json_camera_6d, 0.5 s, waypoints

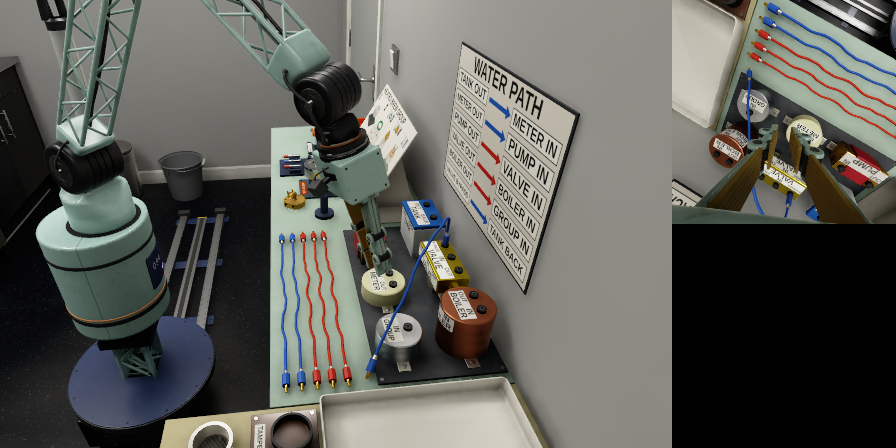R 81 70 910, 28 83 48, -45 -33 83, 24. Camera 701, 0 -84 -55
{"arm": {"position": [0.081, 0.070, 0.910], "rotation": [-0.850, 0.447, -0.278, -0.446, -0.331, 0.832], "gripper": 0.024}}

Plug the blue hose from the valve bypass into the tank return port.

{"arm": {"position": [0.056, 0.172, 0.812], "rotation": [-0.623, 0.306, -0.720, -0.782, -0.244, 0.573], "gripper": 0.024}}
